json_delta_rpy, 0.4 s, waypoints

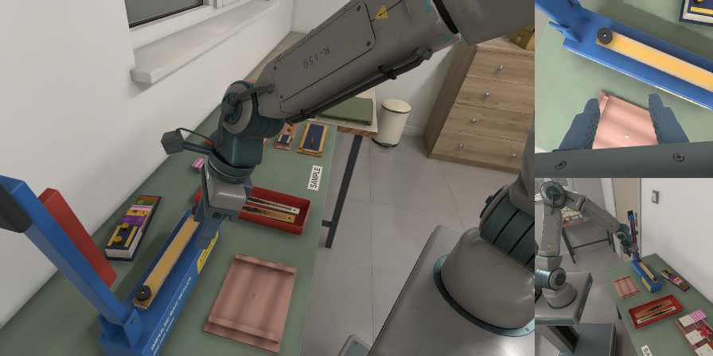R 475 276 221, 22 27 -94, 79 -62 1, 50. Base. Camera 179 515 609, 47 -65 -59, -78 -62 7

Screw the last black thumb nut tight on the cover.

{"done": true}
